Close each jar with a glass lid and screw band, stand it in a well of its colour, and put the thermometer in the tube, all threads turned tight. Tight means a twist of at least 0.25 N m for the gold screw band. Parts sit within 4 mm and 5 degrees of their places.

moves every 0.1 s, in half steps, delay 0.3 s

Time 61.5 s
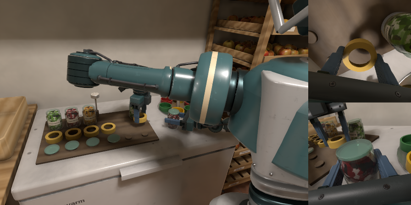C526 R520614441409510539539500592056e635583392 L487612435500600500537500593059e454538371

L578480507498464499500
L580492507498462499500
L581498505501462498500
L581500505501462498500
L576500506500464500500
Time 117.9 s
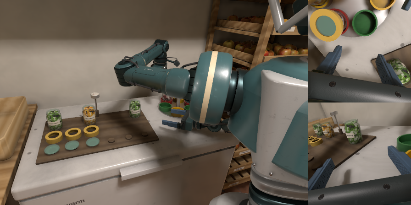C526 R520614443410510542543500590108e635586390 L506596481500600500468500405069e475553414

L431506433500480500500
L439504440498482499500
L455504454498486499500
L470502470498492499500
L486502486
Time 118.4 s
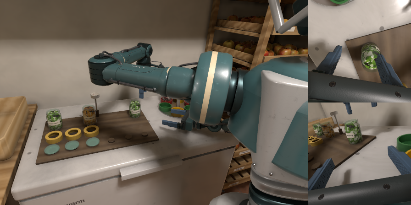C526 R520614443410510542543500590108e635586390 L486597461500600501487501401069e460544391

hold
L500500500
hold
L500502500
L497516501
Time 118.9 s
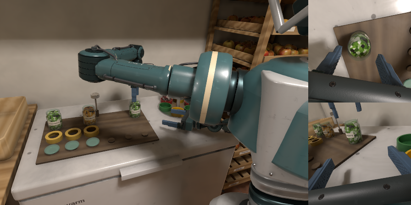C526 R520614443410510542543500590108e635586390 L479598454500600500494500400069e457539383

L496532501
L497542501
L500542500
L500536500
L500528500
L500520500
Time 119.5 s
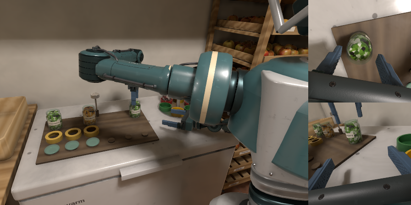C526 R520614443410510542543500590108e635586390 L479604454500600499494499400069e457539384

L500514500
hold
hold
L500500500502500501460
L500500500502500501460
